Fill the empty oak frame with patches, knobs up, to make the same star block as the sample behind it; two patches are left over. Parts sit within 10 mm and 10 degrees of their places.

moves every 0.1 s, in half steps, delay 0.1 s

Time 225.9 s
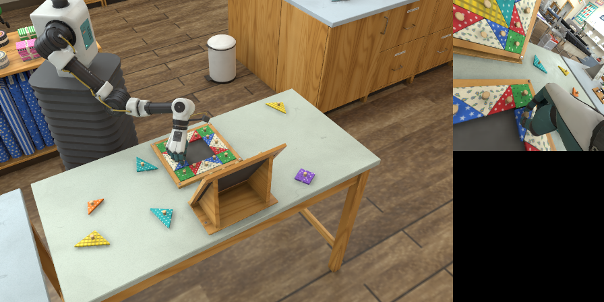C543 R452787545500600500476500403003t515532625i516556626m507543567r490541560l479540554e383749598

R491498493
hold
R496498500t501506499i501493498m500501500
hold
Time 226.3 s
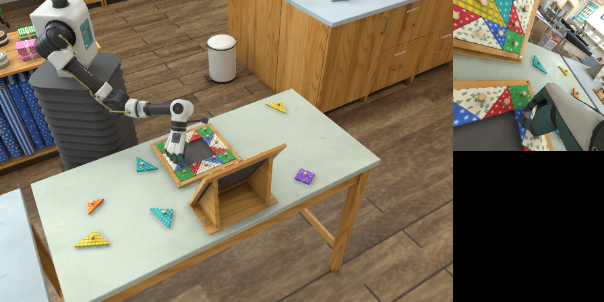C543 R451788544501600500476501403003t515532625i516555626m507543567r490541560l479540554e382749597

Ri501494498m500500501l500500501
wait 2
R498496502t500504499i500497499
R498494502t499500500i500500501m500500499l500500499
Rt500498500i500502500
R498492502t500496500i499504500
R498486502t500491499i498514499m500500502r500500502l501500501
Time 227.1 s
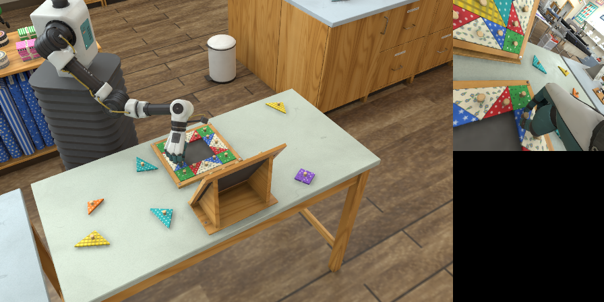C543 R451788544500600500476500403006t515529625i516556626m507544567r490541560l478540554e382749596

R498478502t500487499i499518499m500500505r500499503l501499503
R496466496t500494499i499513499r500499505
R487458489t500499500i500506500m499500505r500499503l501498503
R465462464m499500502r500500502l500499502
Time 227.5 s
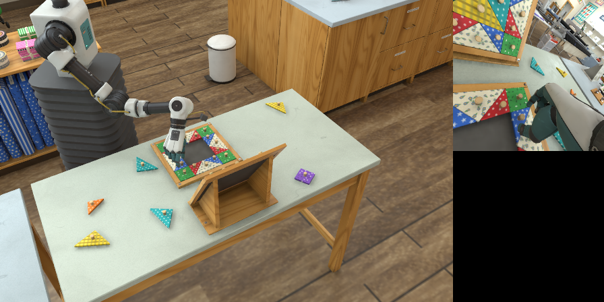C543 R450783543501600500476500403025t515519624i515572625m507544571r490540564l479539557e382749596

R444472438t500502500m500500502r500500502l500500502
R428484419500502502500
R424492413i500499500
R422496413500504500500
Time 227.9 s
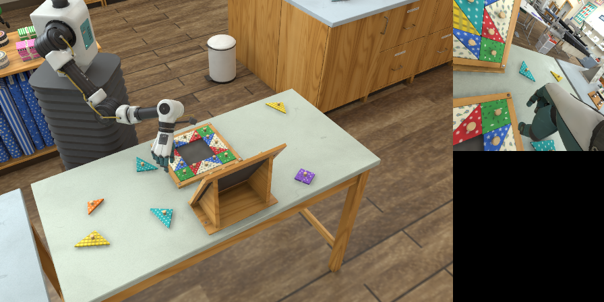C543 R439779529500600500475500403023t515521624i515573626m507543574r490540566l478539559e375751586

R422496413
R424494413
R424496413498502500500
R424496413
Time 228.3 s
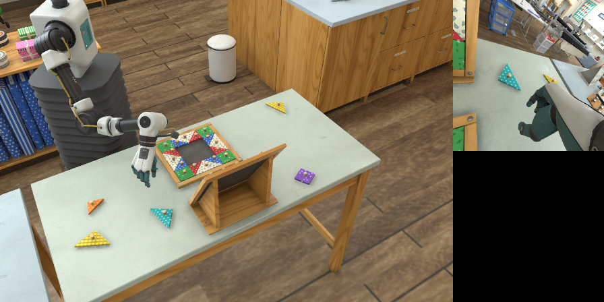C543 R424779510500600500474501403022t515521624i515573626m507543574r490540566l478539559e361752570

R422496413500502500500
R422494413500504500500
R422496411
R424496413
